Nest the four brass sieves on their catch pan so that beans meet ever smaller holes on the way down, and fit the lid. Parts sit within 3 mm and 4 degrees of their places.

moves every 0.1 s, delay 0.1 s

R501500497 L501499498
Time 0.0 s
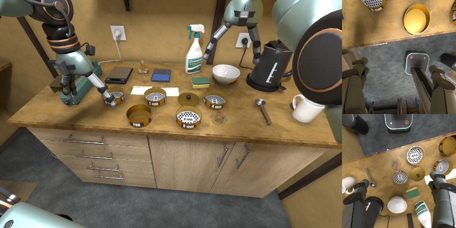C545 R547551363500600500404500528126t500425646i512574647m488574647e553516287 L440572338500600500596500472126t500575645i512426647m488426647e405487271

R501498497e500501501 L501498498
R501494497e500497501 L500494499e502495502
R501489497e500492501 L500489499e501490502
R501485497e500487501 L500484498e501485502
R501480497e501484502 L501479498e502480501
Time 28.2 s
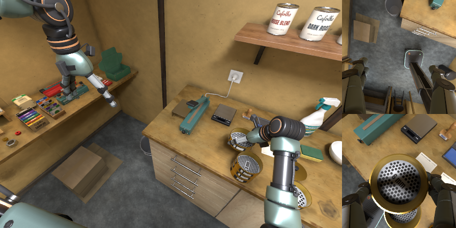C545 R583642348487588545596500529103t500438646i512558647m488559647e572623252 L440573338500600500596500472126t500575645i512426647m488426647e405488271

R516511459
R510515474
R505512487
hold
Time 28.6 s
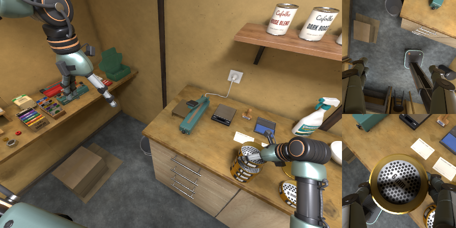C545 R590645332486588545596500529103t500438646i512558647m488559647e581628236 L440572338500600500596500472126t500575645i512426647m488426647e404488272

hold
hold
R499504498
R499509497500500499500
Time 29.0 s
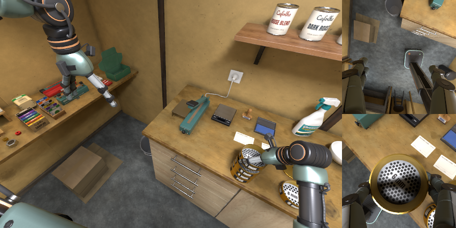C545 R590647331486588545596500529103t500438646i512558647m488559647e582628234 L440573338500600500596500472126t500575645i512426647m488426647e405487271

R499510497
R499507499
R500506499
R500505499
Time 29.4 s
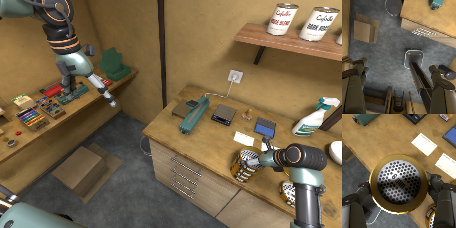C545 R590651331487589545596499529103t500438646i512558647m488559647e580629233 L440572338500600500596500472126t500575645i512426647m488426647e405487272

R501504499
R500503499
hold
hold
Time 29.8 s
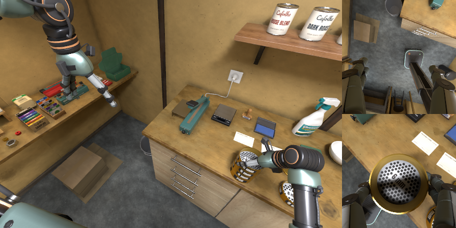C545 R590653331487589545596499529103t500438646i512558647m488559647e580629232 L440573338500600500596500472126t500575645i512426647m488426647e405487272

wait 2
Rt500508501i500494501m500493501
R501500499t500503500i500498500m500498500
Rt500499500i500501500m500501500
Rt500498500i500502500m500502500
R500499499t500497500i500503500m500503500
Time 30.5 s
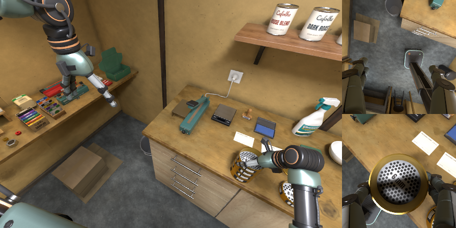C545 R590653331487589545596499529107t500436646i512560647m488560647e580629233 L440573338500600500596500472126t500575645i512426647m488426647e405487272

Rt500496500i500504500m500504500
Rt500489500i500512500m500512500
Rt500491500
Ri500509500m500509500
hold
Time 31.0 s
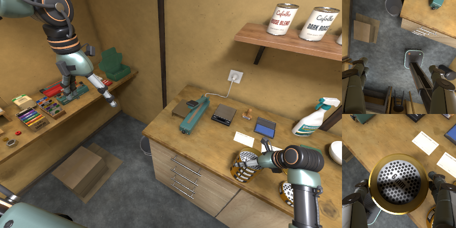C545 R590653331487589545596499529126t500425646i512573647m488573647e580629233 L440572338500600500596500472126t500575645i512426647m488426647e405487272

Ri500501500
hold
R500496499
R500487499
R501477498
R506471496
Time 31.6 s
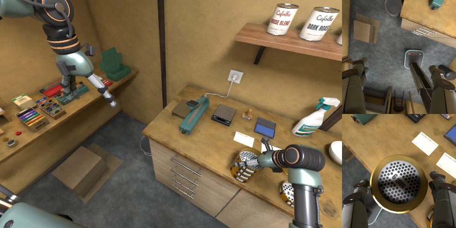C545 R590651331487589545596499529126t500425646i512574647m488574647e580629233 L440572338500600500596500472126t500575645i512426647m488426647e405487272

R512471492
R524482485
R535496478
R542508475500500501500
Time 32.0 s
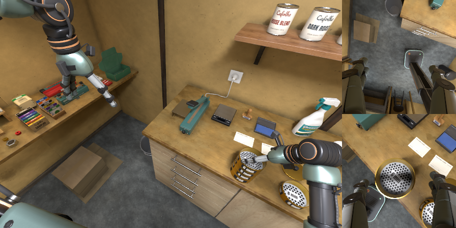C545 R595641328487589545596499529126t500425646i512574647m488574647e590626232 L440573338500600500596500472126t500575645i512426647m488426647e405487272

R543515474
R541520474
R539522476
R539524477
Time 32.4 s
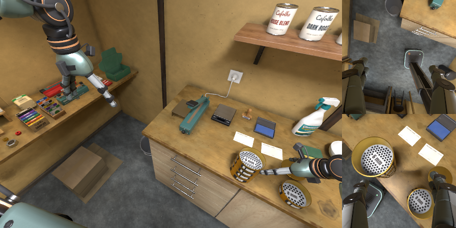C545 R612646318486589544596500529126t500425646i512574647m488574647e609616217 L440572338500600500596500472126t500575645i512426647m488426647e404488272

R537525477
R537527477
R534528478
R526526483
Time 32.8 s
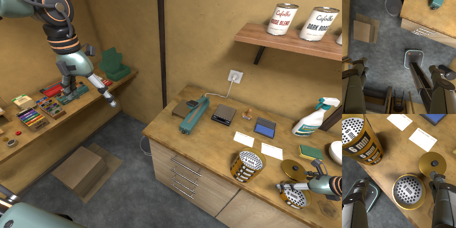C545 R630659308486589544596500529126t500425646i512574647m488574647e620605204 L440572338500600500596500472126t500575645i512426647m488426647e405487272

R517521488
R508512494
hold
R499499500
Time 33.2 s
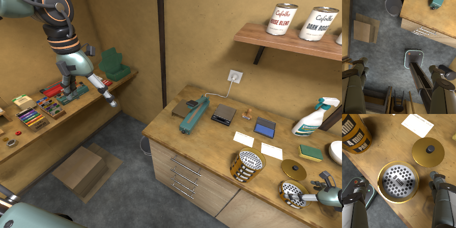C545 R637666304486588545596500529126t500425646i512574647m488574647e619605203 L440572338500600500596500472126t500575645i512426647m488426647e404487272

hold
hold
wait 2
R499499500
hold
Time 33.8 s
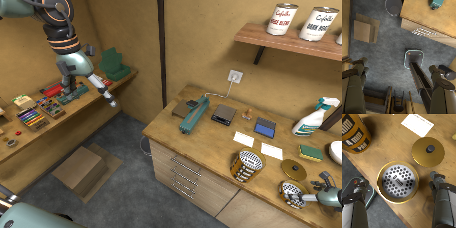C545 R637667304487589545596500529126t500425646i512574647m488574647e619606203 L440572338500600500596500472126t500575645i512426647m488426647e405487272

hold
hold
R499512499t500508500i500492500m500491500
R499525498t500512500i500488500m500488500
